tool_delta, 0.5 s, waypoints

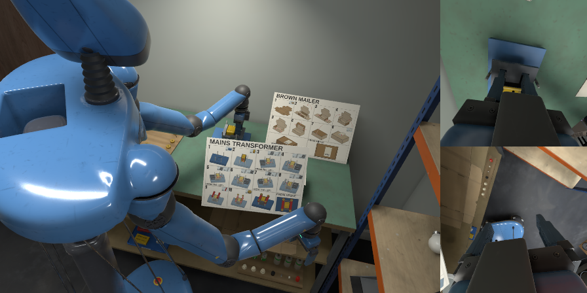R 344 1045 628, 0 100 0, 38 0 -93, 94. L 136 984 1277, 0 100 0, -24 0 -97, 38. Base. Camera 1936, 3 65 76, 100 -4 0

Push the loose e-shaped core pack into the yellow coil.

R499501499500500500500 L542500490500500499500 B500500500
